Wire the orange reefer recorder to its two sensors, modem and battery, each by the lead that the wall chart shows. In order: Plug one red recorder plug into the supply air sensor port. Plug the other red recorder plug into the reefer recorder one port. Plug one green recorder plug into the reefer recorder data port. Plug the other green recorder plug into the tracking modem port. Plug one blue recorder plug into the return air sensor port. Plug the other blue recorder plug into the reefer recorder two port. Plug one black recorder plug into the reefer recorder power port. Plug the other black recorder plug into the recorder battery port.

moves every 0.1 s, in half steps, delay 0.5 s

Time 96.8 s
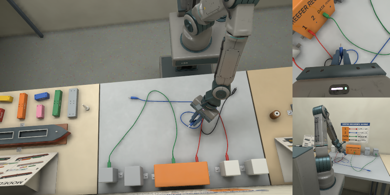C569 R527769316458582460431500572011e557650390

R599504465500462500500e520512490
R599506465501462498500e520514485
R598512462500462497500e521518481
R594518462498462499500e521524474
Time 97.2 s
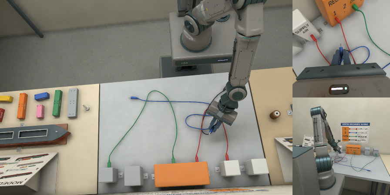C569 R547769308471582451414499550011e562651390

R585522460500464500500e519528470
R566522459501470498500e514528466
R544520460501476498500e507524466
R519514467498484499500e501520471
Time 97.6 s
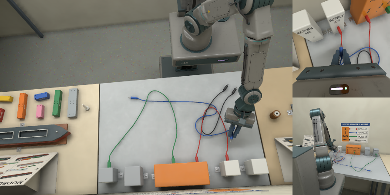C569 R568770301486582445403500525011e567654388

R507510476498492499500e497514480
Re499508492
hold
R500498500
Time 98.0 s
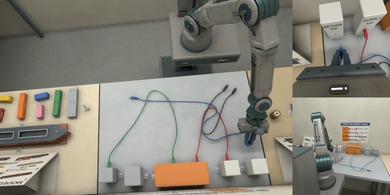C569 R585775292499582443400500501011e570659382

hold
R500500497
R501500496
R500498493
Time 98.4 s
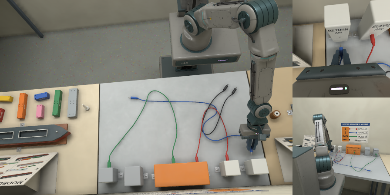C569 R586777288503582443400500496011e570662377

R500498490
R500498490
R501500491
R501500491
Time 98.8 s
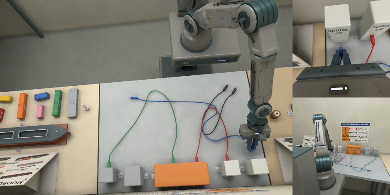C569 R586777288503582443400500496011e570662377

R501500491
R501498491
R501498491
R500500490
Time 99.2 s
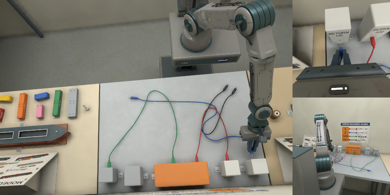C569 R587776286502582443400500496011e568663375

R500500490
R501500488
R501498488
R501500488
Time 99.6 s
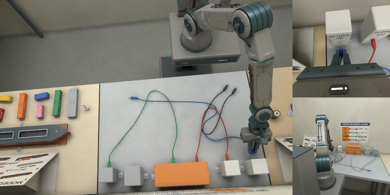C569 R587776284502582443400500496011e566663374

R500500486
R502500484
R500500486496498499500
R501500481
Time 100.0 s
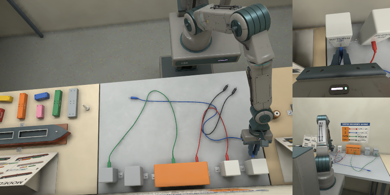C569 R587776282502582443400500496011e564664372

R502500480
R502500477
hold
hold
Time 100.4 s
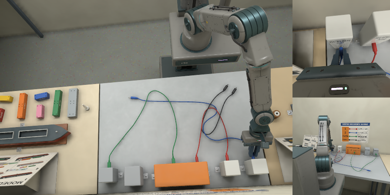C569 R587776281502582443400500496011e563665370

R502498494498500499500
R500498500
R500498503
R500498503
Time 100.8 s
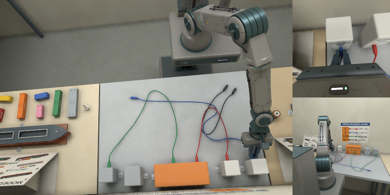C569 R587776280503582442400500495011e563666370

R500498503
hold
hold
R500498503502500501517
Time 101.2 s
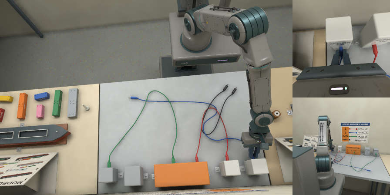C569 R587776280503582442400500495011e563665370

hold
hold
hold
hold
hold
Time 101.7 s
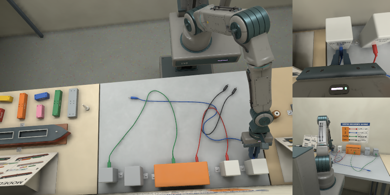C569 R587776280503581442400500495011e564665370

R497490505
R495474511500502500500
R475462524500510500500
R445460542500522500500
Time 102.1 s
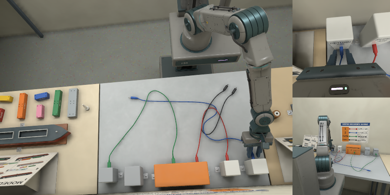C569 R587776280503582443400500495028e563665370

R417470554500532500500
R405484557500536500500
R402494555500538500500
R402498555502538501500
R400498556502538501500
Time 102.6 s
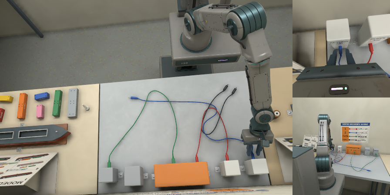C569 R585772282501582442400500498028e561662373

R399500555502540501500
R402500555500538500500
R403500556499538502500
R402500558502538501500
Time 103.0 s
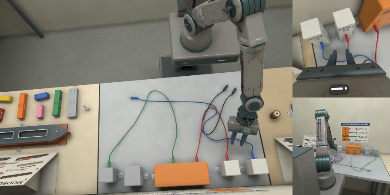C569 R567768294487582444403501523028e560654383

R402500558502538501500
R400500556502538501500
R404500559502538501500
R404500559500538500500e484494506
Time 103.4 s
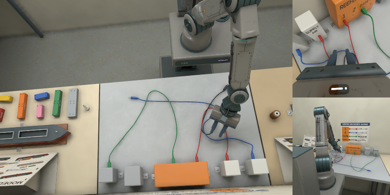C569 R546767305473582450413501548028e556650389

R402500558500538500500
R405500557502538501500
R404500559502538501500
R405502560500538500500
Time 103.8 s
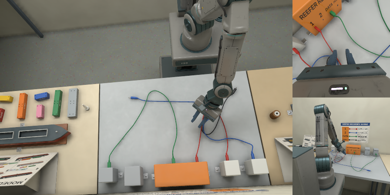C569 R525767317460582459429500570028e552648392

R406502558500538500500
R406506558502538501500
R408510557502538501500
R409518558500538500500
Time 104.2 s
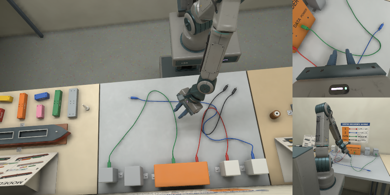C569 R505767329451582472451500587028e548647393

R410526556500538500500
R421532549500534500500
R439536537500528500500
R459536522500520500500
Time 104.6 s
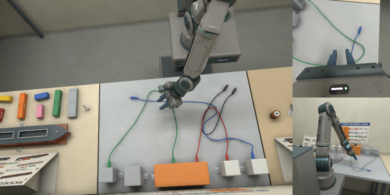C569 R485768341445582487477500597028e542647391

R477530511500512500500
R490520503
R496508502
hold
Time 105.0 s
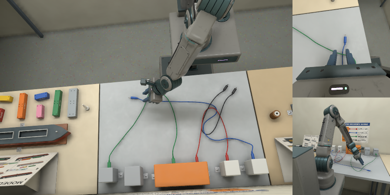C569 R466773353444583502503500600028e536651382

hold
hold
R493504500500502500500
R484506501
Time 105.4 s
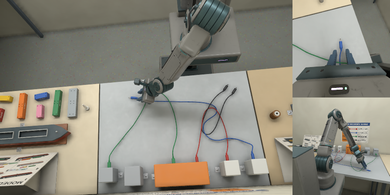C569 R460780356444583508514500599028e533657374

R477510501500502500500
R474510501499502502500
R476516502500504503500
R482520502
R489520502500502500500
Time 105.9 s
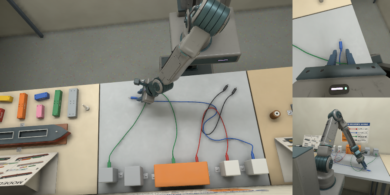C569 R460780356444583508514500599028e533657374

R493516503
R497512500
R500508500
R500504500
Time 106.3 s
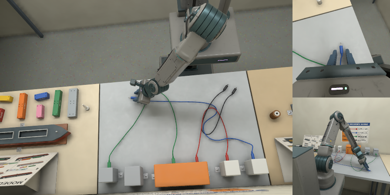C569 R455783356444582509516500599028e531660370

hold
hold
R500502500500500500472
hold
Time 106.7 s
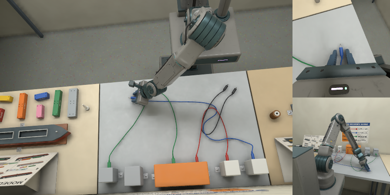C569 R453786357444582509517500599028e531664366

hold
hold
hold
hold
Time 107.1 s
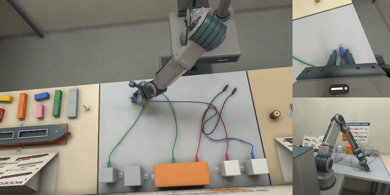C569 R453786356444582509517500599028e531665365

R500490503
R502472501501498498500
R508452489500488500500
R521440471500476500500
R532442459500466500500
R535456454500462500500
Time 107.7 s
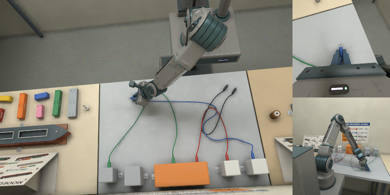C569 R453786356444582509516501599011e531665365

R539472452500462500500
R542480449500462500500
R543486447500462500500
R543492447500464500500
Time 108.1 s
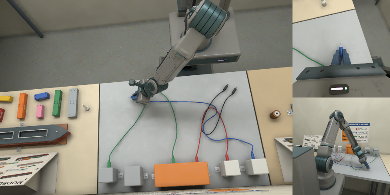C569 R455778354443582504508500600011e531657375

R546496447500464500500
R547498445498462499500
R547498445498462499500
R547500445500462500500
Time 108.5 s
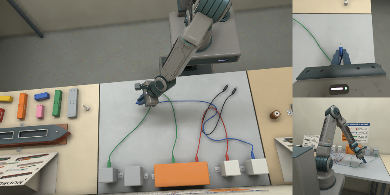C569 R463771344444582489480500598011e535651383

R547500445500462500500
R547498445498462499500
R550498445498462499500
R551498446498462499500
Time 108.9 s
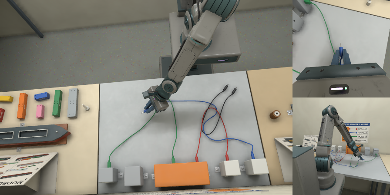C569 R473770333449582474455500589011e541651383

R548498446498462499500
R550498447498462499500
R550500447501462498500
R550502447501462498500
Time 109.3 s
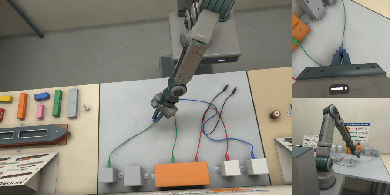C569 R483770322458582462432499574011e537650385

R551504450498462499500
R549508452498462499500
R546512449498462499500
R547518448500462500500
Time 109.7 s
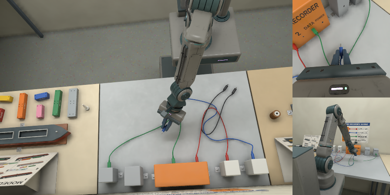C569 R493770310470582451415500553011e530650386

R539520449498466499500
R528522454498472499500
R516520460498478499500
R509516470500484500500
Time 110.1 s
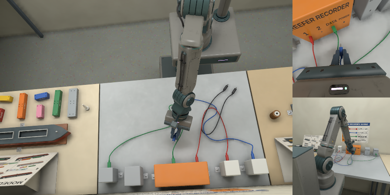C569 R504771300484582445404500527011e522652383

R504508481500492500500
R501504491
hold
hold
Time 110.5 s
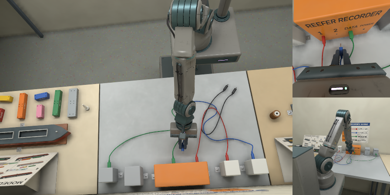C569 R512775289498582443400500503011e514658377

hold
R501498498
R502498494
R500498490
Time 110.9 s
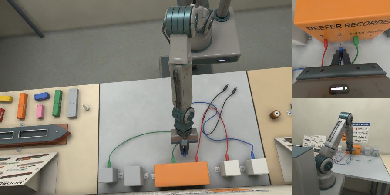C569 R513777285502582443400500496011e511661374

R500500490
R498498489
R501498488
R501498488
R500500490
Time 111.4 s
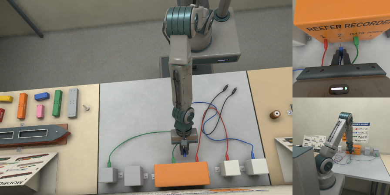C569 R513777284502582443400500496011e511661374

R500500490
R500500490
R501500488
R501500488
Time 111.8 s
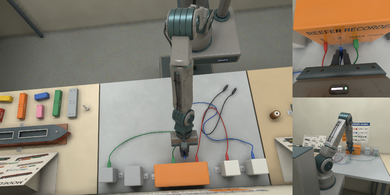C569 R513777282502582443400500496011e512662372

R501500488
R500500486
R500500486498498499500
R500500486
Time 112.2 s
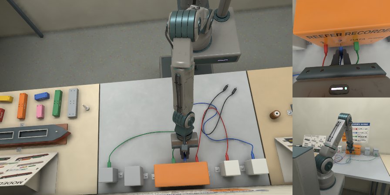C569 R513777280502582443400500496011e513663371

R501502481496500499500
R501502478
R501502478
hold
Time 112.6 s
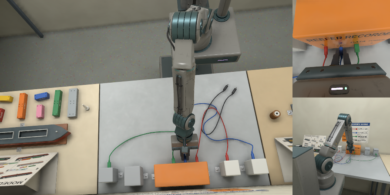C569 R513777278502582443400500496011e515663370

R500500486
hold
hold
R499500494499500502500
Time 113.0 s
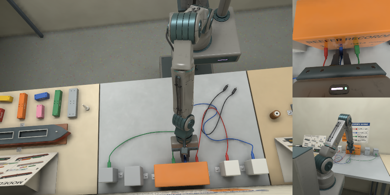C569 R513777277503582443400500495011e514664369

R499500502
R499500504
R501500506
hold
hold
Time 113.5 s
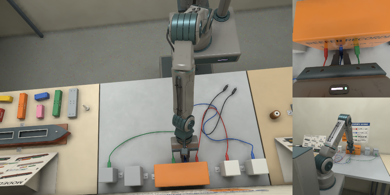C569 R513777277503582443400501495011e514664369

R500500500500500500500
hold
hold
hold
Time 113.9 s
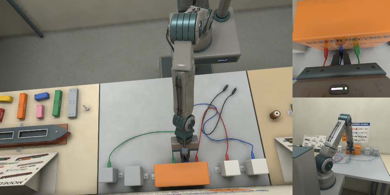C569 R513777277502582442400500496011e514664370

R499500502500500500517
hold
hold
hold
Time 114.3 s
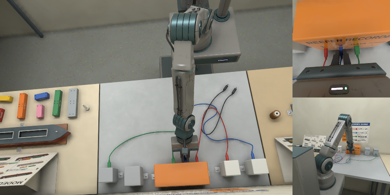C569 R513777277502582442400500496011e514664369

hold
hold
R502492504
R502474514503496500500
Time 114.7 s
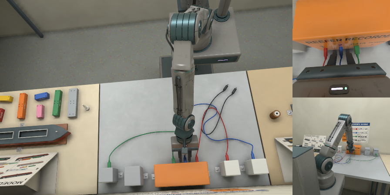C569 R513777277502582442400500496028e513664370

R509460526503488500500
R519460538500476500500
R526470546500466500500
R532482548500460500500
R536492546501460498500
R536496543501460498500
R534498542500460500500
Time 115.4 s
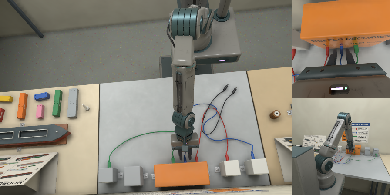C569 R514772280504582443400500492028e514661373

R535498544500460500500
R535498544501460498500
R533500546503460500500
R533500546502460501500
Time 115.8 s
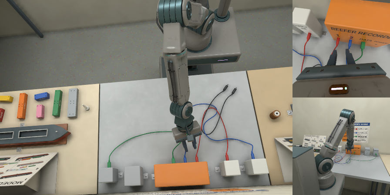C569 R520768289519582446406500466028e504658383

R533500546500460500500
R532500548501460498500e472510512
R531500547501460498500e476510510
R532500548502460501500e485506507
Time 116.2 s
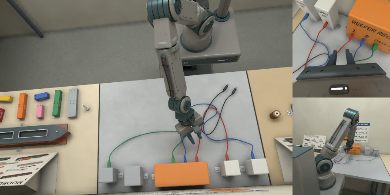C569 R528768299533583454419500441028e497658388

R532500548502460501500
R532500548500460500500
R531500547500460500500
R531500547500460500500
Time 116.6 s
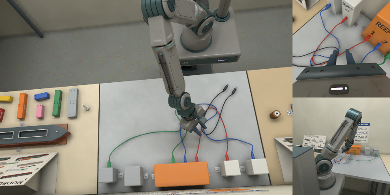C569 R534768308544583466440500420028e492659391

R532500548502460501500
R529500548502460501500
R529500548500460500500
R529500548500460500500
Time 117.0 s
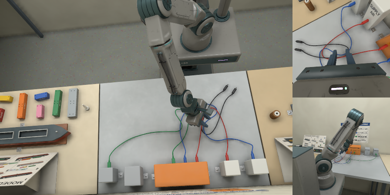C569 R541768318552584481465500406028e489660392

R528500547500460500500
R528502547502460501500e501506488
R528504547502462501500
R526506546499462502500
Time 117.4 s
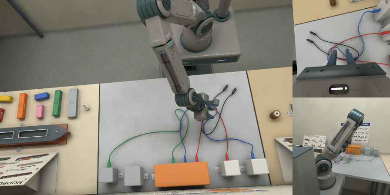C569 R547768328554584497494500400028e489661391

R526506546499460502500
R526510546500460500500
R525514545500460500500
R523518544500460500500e508514469
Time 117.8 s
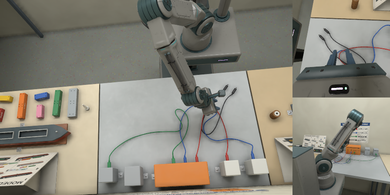C569 R553768339553584512523500403028e490661390

R522524541500460500500e508518464
R519530536500464500500e511522461
R515532530499470502500e512522462
R511530523499476502500e512518467
